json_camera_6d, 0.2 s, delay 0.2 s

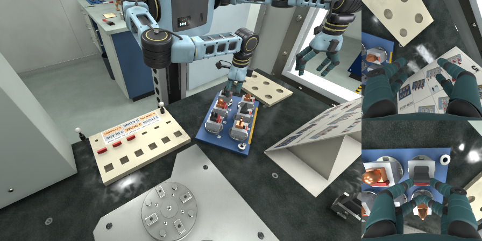R 227 -120 763, 3 69 72, 42 -66 62, 25, tips 19 -21 130, 19 20 131, -19 6 126, -19 -5 126. L 486 -188 659, 3 70 71, 99 6 -10, 60, tips 19 38 131, 19 -38 131, -19 -38 131, -19 38 131. Base. Camera 548, -2 -70 -71
{"right": {"position": [0.227, -0.120, 0.763], "rotation": [-0.908, -0.283, 0.309, 0.418, -0.661, 0.623], "gripper": 0.025, "thumb": [0.019, -0.021, 0.130], "index": [0.019, 0.020, 0.131], "middle": [-0.019, 0.006, 0.126], "ring": [-0.019, -0.005, 0.126]}, "left": {"position": [0.486, -0.188, 0.659], "rotation": [0.113, -0.711, 0.694, 0.993, 0.063, -0.098], "gripper": 0.060, "thumb": [0.019, 0.038, 0.131], "index": [0.019, -0.038, 0.131], "middle": [-0.019, -0.038, 0.131], "ring": [-0.019, 0.038, 0.131]}, "base": [0.000, 0.000, 0.000]}

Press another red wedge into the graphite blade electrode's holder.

{"right": {"position": [0.227, -0.118, 0.765], "rotation": [-0.908, -0.283, 0.308, 0.418, -0.661, 0.624], "gripper": 0.011, "thumb": [0.019, -0.010, 0.127], "index": [0.019, 0.002, 0.124], "middle": [-0.019, -0.002, 0.122], "ring": [-0.019, 0.003, 0.122]}, "left": {"position": [0.486, -0.188, 0.660], "rotation": [0.114, -0.711, 0.694, 0.993, 0.063, -0.098], "gripper": 0.059, "thumb": [0.019, 0.038, 0.131], "index": [0.019, -0.038, 0.131], "middle": [-0.019, -0.039, 0.131], "ring": [-0.019, 0.038, 0.131]}, "base": [0.000, 0.000, 0.000]}
